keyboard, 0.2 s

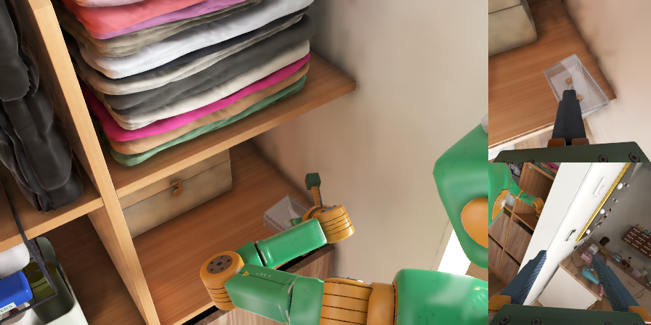R 613 599 452, -80 18 57, 47 -40 78, 80. L 71 831 674, -21 76 62, 95 2 30, 0. Camera 1891, -4 69 72, 100 5 0

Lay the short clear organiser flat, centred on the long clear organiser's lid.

-
